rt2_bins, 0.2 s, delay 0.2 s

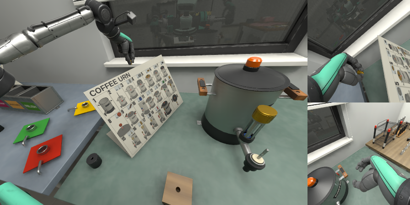R 500 -320 1090, 43 47 -77, 64 -76 -11, 34, tips 15 22 124, 24 71 125, 6 72 125, -10 40 66, -21 39 60. L 685 339 1008, 3 1 -100, -99 -10 -3, 6, tips 15 -35 124, 24 -54 125, 6 -57 125, -10 -42 56, -22 -42 51. Base. Head 20 24. Camera 208 32 1181, 71 31 -63, 33 -94 -9

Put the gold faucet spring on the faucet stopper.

0 128 128 128 128 128 128 164 128 128 128 128 128 128 128 128 128 128 128 128 128 128 128 111 97 136 128 129 152 255 128 128 128 128 128 128 128 128 128 128 128 128 128 128 128 128 128 128 128 128
